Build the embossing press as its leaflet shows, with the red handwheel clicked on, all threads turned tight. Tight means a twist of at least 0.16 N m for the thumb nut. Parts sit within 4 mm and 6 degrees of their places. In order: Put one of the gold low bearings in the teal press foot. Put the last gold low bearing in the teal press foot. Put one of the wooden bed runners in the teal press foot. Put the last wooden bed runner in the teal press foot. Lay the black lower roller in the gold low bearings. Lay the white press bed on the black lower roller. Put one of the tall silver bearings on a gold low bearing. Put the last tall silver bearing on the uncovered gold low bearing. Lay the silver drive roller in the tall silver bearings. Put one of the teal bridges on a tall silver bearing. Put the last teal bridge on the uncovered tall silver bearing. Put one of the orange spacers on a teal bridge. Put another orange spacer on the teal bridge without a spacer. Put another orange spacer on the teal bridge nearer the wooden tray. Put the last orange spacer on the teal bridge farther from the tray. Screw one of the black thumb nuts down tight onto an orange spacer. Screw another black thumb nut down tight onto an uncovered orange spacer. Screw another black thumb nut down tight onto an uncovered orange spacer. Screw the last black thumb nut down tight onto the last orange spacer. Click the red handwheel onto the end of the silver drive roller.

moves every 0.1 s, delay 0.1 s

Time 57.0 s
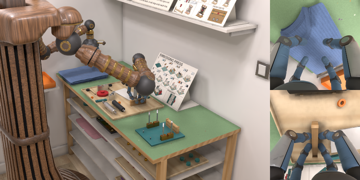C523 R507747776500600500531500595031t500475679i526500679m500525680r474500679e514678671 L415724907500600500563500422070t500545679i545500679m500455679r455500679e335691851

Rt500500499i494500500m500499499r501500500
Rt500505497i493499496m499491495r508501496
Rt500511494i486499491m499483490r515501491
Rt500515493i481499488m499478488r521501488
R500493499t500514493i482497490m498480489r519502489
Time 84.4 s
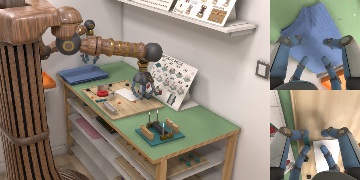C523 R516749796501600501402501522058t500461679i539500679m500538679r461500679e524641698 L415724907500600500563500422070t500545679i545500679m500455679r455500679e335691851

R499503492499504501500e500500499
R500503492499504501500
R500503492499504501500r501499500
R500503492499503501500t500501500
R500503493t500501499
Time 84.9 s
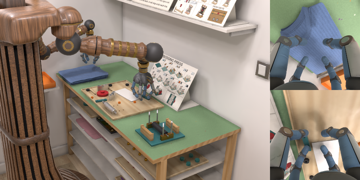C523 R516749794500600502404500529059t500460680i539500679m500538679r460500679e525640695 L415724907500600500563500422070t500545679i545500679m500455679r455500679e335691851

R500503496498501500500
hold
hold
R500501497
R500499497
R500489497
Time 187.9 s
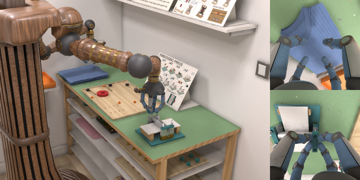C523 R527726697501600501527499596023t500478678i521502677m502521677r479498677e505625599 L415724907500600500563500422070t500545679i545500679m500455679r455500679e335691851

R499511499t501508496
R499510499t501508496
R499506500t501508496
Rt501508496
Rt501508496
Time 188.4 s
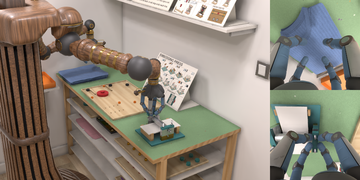C523 R527730697501600501527499596023t500479678i521502677m502521677r480498677e505628600 L415723907500600500563500422070t500545679i545500679m500455679r455500679e335691851

Rt501508496
R499504499t501508496
R497502498t501508496
R496496498t501508496
R499496500t501508495r509509495
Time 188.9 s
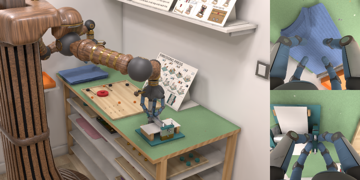C523 R527731697501600501527499596023t500479678i521503677m502521677r479498677e505628600 L415724907500600500563500422070t500545679i545500679m500455679r455500679e335691851

R502497502t501508496
R500498502
R496499501
R498499498
R502499497
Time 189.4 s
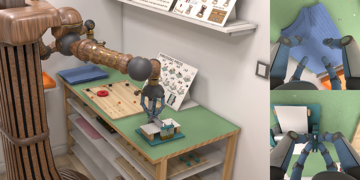C523 R527730698501600500528499596023t500479678i521503677m502521677r479498677e505628600 L415724907500600500563500422070t500545679i545500679m500455679r455500679e335691851

R501499500
R498499503
R498499500
R498499495e500497501
R498501497
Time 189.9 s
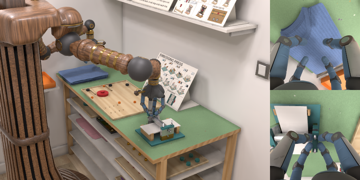C523 R527730698501600501527499596023t500479678i521503677m502521677r479499677e505628600 L415724907500600500563500422070t500545679i545500679m500455679r455500679e335691851

R499502500
R499501501t501508495m491490495
Rt501508495
Rt501508496i491490496
Rt501508496
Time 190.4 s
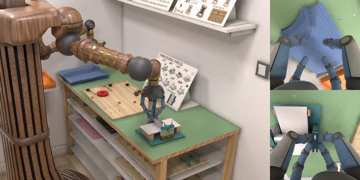C523 R527731697501600501527499596023t500479677i521503677m502522677r479499677e505628600 L415724907500600500563500422070t500545679i545500679m500455679r455500679e335691851

Rt501508496
R499502500t501508496
R499505500t501508496i491490495
R499504499t501508496
Rt501508496
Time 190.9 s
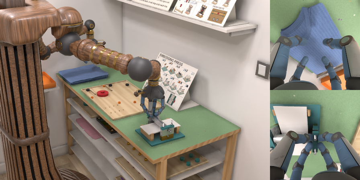C523 R527732698501600501528499596023t500479677i521503677m502522677r480499676e505629600 L415723907500600500563500422070t500545679i545500679m500455679r455500679e335691851

Rt501508496r508508497
Rt501508496
Rt501506497i493493497m496492497r506504498
R499502499t500502499i498497499m498497499r502502499
R499501499t500499500i501500500m500501500r499500500
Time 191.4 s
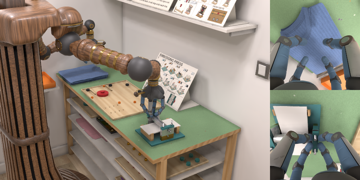C523 R527732698501600501527499596023t500479677i521503677m502522677r480499676e505629600 L415724907500600500563500422070t500545679i545500679m500455679r455500679e335691851

R499500499t500499500i501500500r498500500
R499497499t500498500i501499500m499502500r497501501
R499489500t500497500i502499500m498503500r497501501
R499482500t500496500i504499499m498505500r496501500
R498486499t500496500i504499500m499504500r496500500
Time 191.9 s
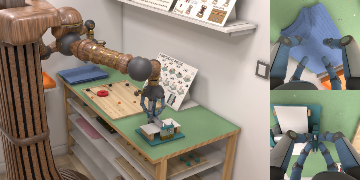C523 R527730698501600501527499596028t500476678i524503678m503524678r477499677e505628600 L415724907500600500563500422070t500545679i545500679m500455679r455500679e335691851

R499495499t500496501i504498501m499504501r495501501
Rt500497501i503498501r496501502
Ri503498501m499502501r497501502
R499497500t500502501i499498501m499499501r500501502
R499488501t500504500i496499500m499496500r504500500
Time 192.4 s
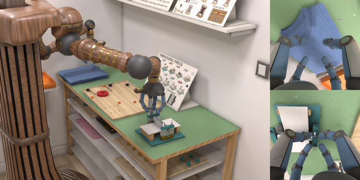C523 R527727697501600501527499596038t500471679i529501678m501529678r472500678e505626599 L415724907500600500563500422070t500545679i545500679m500455679r455500679e335691851

R498479505t500505500m499495500r505500500e505486506
R492479522t500503499i496500498m500496498r505500498e515489520
R486485541t500506497i491500496m500491496r509500496e526497537
R484493553t500501499i499500499m500498499r502500499
R483500557500499500500t500504499i494500498m500494498r506500498
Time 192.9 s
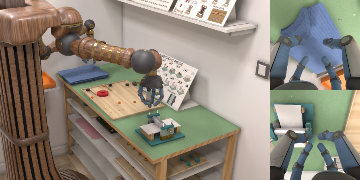C523 R524718707501600501528499596027t500477678i523500677m500523677r478500677e511621607 L415723907500600500563500422070t500545679i545500679m500455679r455500679e335691851

R482504558t500507497i490500495m500490495r510500495
R482506557t500509495i487500493m500487493r513500493e525512561
R482509556500500500500t500495503i506500504m500507504r493500504e521512561
R482511555e516515561
R483513555501499500500t500492504e511518561
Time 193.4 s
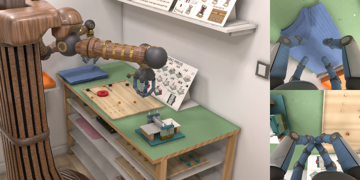C523 R515721740500600500527500596010t500484675i513500673m500513673r487500673e525628638 L415724907500600500563500422070t500545679i545500679m500455679r455500679e335691851

R483515555e507519560
R483517554e503519559
R484519552501500500500i501500500e499519558
R485523548e496519553
R487526542e493521546
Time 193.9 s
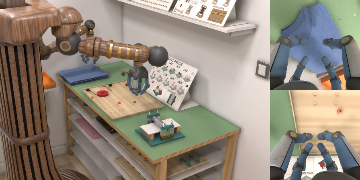C523 R506730771500600499526501596028t500476679i524500679m500524679r477500679e528637672 L415724907500600500563500422070t500545679i545500679m500455679r455500679e335691851

R492526526e493520529
R497523509e495516512
R500513500e498508503
Re499504501
R500499498501499500500
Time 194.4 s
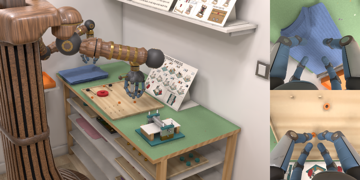C523 R502743784500600499526501596028t500476679i524500679m500524679r477500679e526645686 L415724907500600500563500422070t500545679i545500679m500455679r455500679e335691851

hold
hold
hold
hold
R501499498
hold
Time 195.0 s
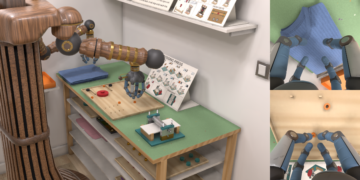C523 R502743784500600500525500597028t500476679i524500679m500524679r477500679e526645685 L415724907500600500563500422070t500545679i545500679m500455679r455500679e335691851

hold
hold
R501510496
R501520494
R500522495
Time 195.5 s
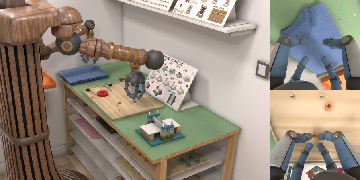C523 R502746783500600500525500597028t500476679i524500679m500524679r477500679e526647685 L415724907500600500563500422070t500545679i545500679m500455679r455500679e335691851

R500518498e497509504
R500511498
hold
Rr498501500
Rt500499501
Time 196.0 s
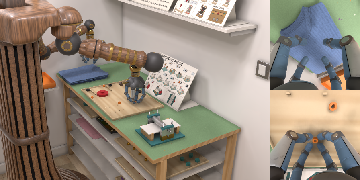C523 R502752782500600500525500597028t500476678i524500678m500524679r477500678e525650685 L415724907500600500563500422070t500545679i545500679m500455679r455500679e335691851

Rt500501501i498500501m499498501r502500501
Rt500504500i496500500m500496500r504500500
Rt500504500i495500500m500495500
Rt500505500i494500500m500494500r505500500
Rt500504500r504500500
Rt500504500i495500500m500495500r504500500
Rt500501500i495500500m500495500r505500500
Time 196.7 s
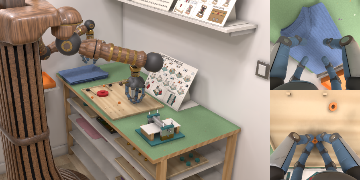C523 R502752782500600500525500597017t500481679i518500679m500518679r481500679e525650685 L415724907500600500563500422070t500545679i545500679m500455679r455500679e335691851

Rt500502499i496500498m500496498r504500498
hold
Rt500503498
Rr503500498
R500503499t500502499
R500501499
R500492498
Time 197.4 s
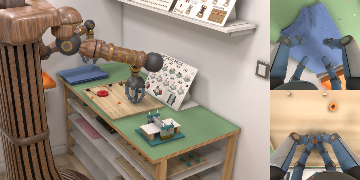C523 R502752782500600500525500597014t500483679i517500679m500517679r483500679e525650685 L415724907500600500563500422070t500545679i545500679m500455679r455500679e335691851

R500482498
R501471496
R502465491e506479491
R508466479
R514472466
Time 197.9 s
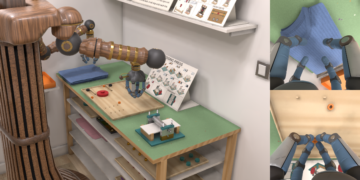C523 R503738780500600501525499597015t500482679i517500679m500517679r483500679e527644682 L415724907500600500563500422070t500545679i545500679m500455679r455500679e335691851

R518479456e504484457
R521484451e501486454
R522486449e498488451
R522487449e495488451
R522487449e493485453
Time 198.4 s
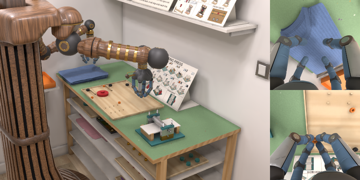C523 R515728754500600501525499597015t500482679i517500679m500517679r483500679e528635656 L415724907500600500563500422070t500545679i545500679m500455679r455500679e335691851

R521488449e490486452
R522488449e487488452
R522489448499501500500e485487454
R521491448e483488456
R522491449e482488461
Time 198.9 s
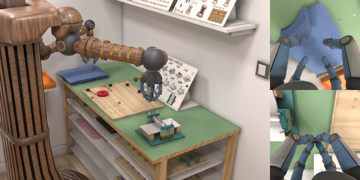C523 R527722726500600501526499597015t500482679i517500679m500517679r483500679e521627627 L415724907500600500563500422070t500545679i545500679m500455679r455500679e335691851

R522492449e480488462
R522494449e478490462
R522495448e478492466
R521496448e477495468
R522497449e477494471
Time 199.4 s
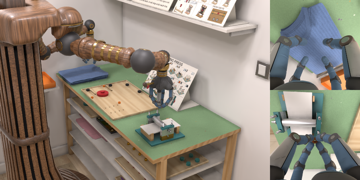C523 R540718697500600501526500597015t500482679i517500679m500517679r483500679e508621603 L415723907500600500563500422070t500545679i545500679m500455679r455500679e335691851

R522499449e478495474
R521499451e479497477
R519500455e484497484
R512508469e491503491
R506512484
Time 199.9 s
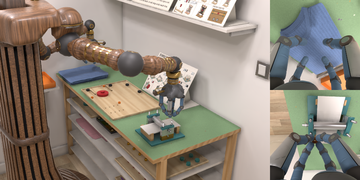C523 R552719671500600500526500597015t500482679i517500679m500517679r483500679e495618588 L415724907500600500563500422070t500545679i545500679m500455679r455500679e335691851

R501510494
hold
hold
hold
hold
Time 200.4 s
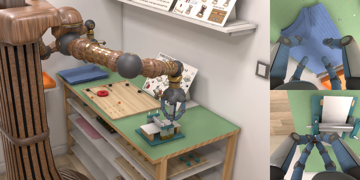C523 R553722668500600500526500597015t500482679i517500679m500517679r483500679e494620587 L415724907500600500563500422070t500545679i545500679m500455679r455500679e335691851

hold
R498499501
R498499502
hold
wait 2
R499502500
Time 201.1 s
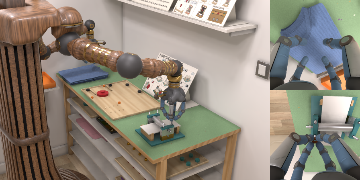C523 R552722669500600500526500597015t500482679i517500679m500517679r483500679e494620587 L415724907500600500563500422070t500545679i545500679m500455679r455500679e335691851

R499505501
R499506501
R499506500t500503499i497499499m500498499r503499499
hold
hold
